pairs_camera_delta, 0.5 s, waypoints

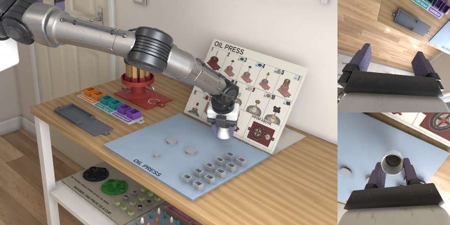R 179 55 1631, 9 71 70, 96 12 -25, 43. L -423 -361 1771, -1 90 44, 83 25 -50, 94. Base. Camera 837, 1 -90 -44

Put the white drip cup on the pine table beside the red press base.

R: position x=-122 y=-66 z=+135 rotation rx=+0.1 ry=-7.7 rz=-3.6 grip=-2 | L: position x=+0 y=+0 z=+0 | base forward=+0 left=+0 turn_left=+0.0
